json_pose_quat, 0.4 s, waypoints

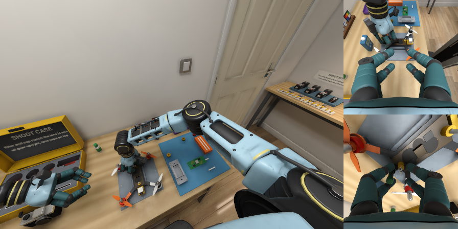R 467 39 854, 6 7 -100, -76 65 0, 22, tips 19 -20 131, 19 19 131, -19 19 131, -19 -19 131. L 393 193 991, -1 -79 -62, -100 2 0, 26, tips 19 21 131, 19 -21 131, -19 -21 131, -19 21 131. Base. Camera 130 -33 1459, 67 -32 -67, -42 -91 0
{"right": {"position": [0.467, 0.039, 0.854], "rotation": [0.042, -0.417, 0.908, 0.021], "gripper": 0.022, "thumb": [0.019, -0.020, 0.131], "index": [0.019, 0.019, 0.131], "middle": [-0.019, 0.019, 0.131], "ring": [-0.019, -0.019, 0.131]}, "left": {"position": [0.393, 0.193, 0.991], "rotation": [0.312, 0.628, -0.643, 0.308], "gripper": 0.026, "thumb": [0.019, 0.021, 0.131], "index": [0.019, -0.021, 0.131], "middle": [-0.019, -0.021, 0.131], "ring": [-0.019, 0.021, 0.131]}, "base": [0.000, 0.000, 0.000]}

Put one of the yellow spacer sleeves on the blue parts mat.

{"right": {"gripper": 0.000, "thumb": [0.019, -0.010, 0.131], "index": [0.019, 0.010, 0.131], "middle": [-0.019, 0.010, 0.131], "ring": [-0.019, -0.010, 0.131]}, "left": {"gripper": 0.025}}
